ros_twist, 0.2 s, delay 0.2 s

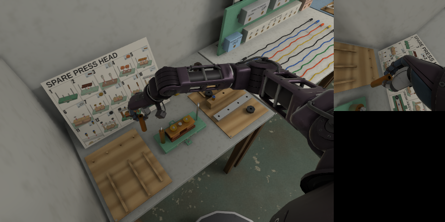R 520 -225 175, 2 0 -100, 96 28 2, 12, tips 13 27 104, 21 50 105, 6 52 105, -9 35 47, -18 35 43. Base. Camera 245 63 741, 30 -50 -81, -90 -44 -6

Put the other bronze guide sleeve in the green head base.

twist: {linear: {x: -0.165, y: -0.187, z: 0.060}, angular: {x: -0.01, y: -0.04, z: -0.28}}
gripper: {position: 0.000}
thumb: {thumb_x: 0.000, thumb_y: 0.000, thumb_z: 0.000}
index: {index_x: 0.000, index_y: 0.000, index_z: 0.000}
middle: {middle_x: 0.000, middle_y: 0.000, middle_z: 0.000}
ring: {ring_x: 0.000, ring_y: 0.000, ring_z: 0.000}
little: {little_x: 0.000, little_y: 0.000, little_z: 0.000}
cmd_vel: {linear: {x: 0.000, y: 0.000}, angular: {z: 0.00}}
